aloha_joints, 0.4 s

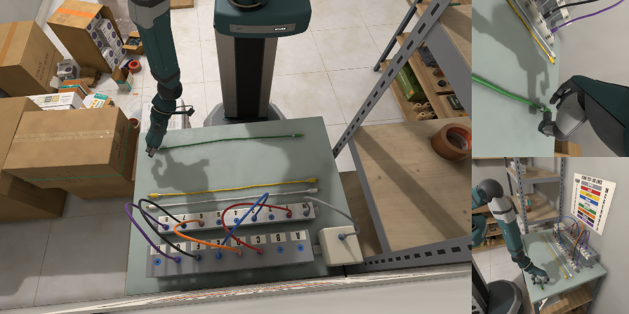R joints 39 57 118 -39 -31, 451 -328 19, -6 -35 -93, 96 -26 4, 10, tips 18 29 106, 18 65 108, 7 44 74. Torso joints 707. Base. Camera 884 -10 827, -44 -3 -90, -1 100 -3
[0.689, 0.995, 2.055, -0.674, -0.541, 0.10, 0.018, 0.029, 0.106, 0.018, 0.065, 0.108, 0.007, 0.044, 0.074, 0.707, 0.000, 0.000, 0.000]

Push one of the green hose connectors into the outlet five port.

[0.690, 1.060, 2.020, -0.705, -0.548, 0.10, 0.018, 0.029, 0.106, 0.018, 0.065, 0.108, 0.007, 0.044, 0.074, 0.707, 0.000, 0.000, 0.000]
